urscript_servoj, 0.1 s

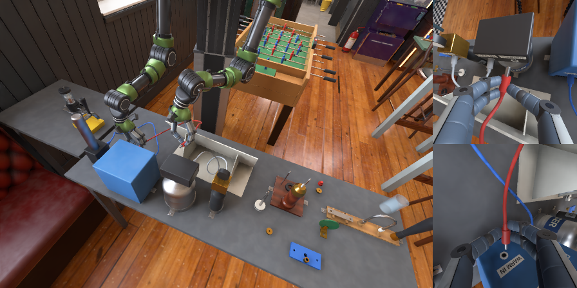R joints 17 2 85 -5 -83 -93, 493 -275 102, 20 54 -82, 15 81 57, 8, tips 0 -12 144, 12 12 145, -12 14 146. L joints -33 13 96 11 -83 101, 557 -38 252, 47 25 -85, -17 -92 -36, 7, tips 0 11 142, 12 -13 146, -12 -13 146. Torso joints 828. Base. Camera 1066 93 862, -65 0 -76, -12 99 10
servoj([0.3024, 0.0423, 1.4902, -0.0830, -1.4425, -1.6239]) # right
rq_move(240) # right
set_thumb([0.000, -0.012, 0.144]) # right
set_index([0.012, 0.012, 0.145]) # right
set_middle([-0.012, 0.014, 0.146]) # right
servoj([-0.5786, 0.2236, 1.6769, 0.1979, -1.4468, 1.7655]) # left
rq_move(241) # left
set_thumb([0.000, 0.011, 0.142]) # left
set_index([0.012, -0.013, 0.146]) # left
set_middle([-0.012, -0.013, 0.146]) # left
set_torso([0.828])
set_base([0.000, 0.000, 0.0000])

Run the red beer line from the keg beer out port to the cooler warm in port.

servoj([0.3025, 0.0489, 1.4777, -0.0832, -1.4363, -1.6244]) # right
rq_move(255) # right
set_thumb([0.000, 0.011, 0.132]) # right
set_index([0.012, -0.006, 0.137]) # right
set_middle([-0.012, -0.006, 0.137]) # right
servoj([-0.5822, 0.2696, 1.5907, 0.1826, -1.4634, 1.8210]) # left
rq_move(255) # left
set_thumb([0.000, -0.015, 0.126]) # left
set_index([0.012, 0.013, 0.132]) # left
set_middle([-0.012, 0.013, 0.133]) # left
set_base([0.000, 0.000, -0.0001])
